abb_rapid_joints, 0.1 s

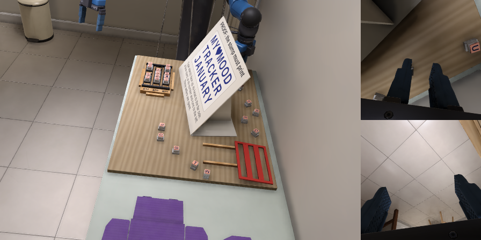R joints 23 -7 116 2 -95 -7, 418 -349 126, 25 -7 -97, 26 97 0, 94. L joints 19 -6 111 -1 -106 43, 379 324 98, -1 2 -100, -88 47 2, 28. Torso joints 772. Base. Camera 1617 379 839, -73 -16 -67, -31 94 12
T_ROB_R: MoveAbsJ [22.9,-6.7,116.2,2.1,-94.8,-7.3], vmax, fine, tool0;
T_ROB_R: g_MoveTo 94.0;
T_ROB_L: MoveAbsJ [18.9,-5.6,111.4,-1.4,-105.8,42.7], vmax, fine, tool0;
T_ROB_L: g_MoveTo 27.8;
Set_torso [771.5];
Set_base [0.0,0.0,0.0];

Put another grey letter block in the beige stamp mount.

T_ROB_R: MoveAbsJ [23.0,-6.7,116.3,2.1,-94.8,-7.4], vmax, fine, tool0;
T_ROB_L: MoveAbsJ [21.5,-0.2,102.9,-0.5,-102.6,46.6], vmax, fine, tool0;
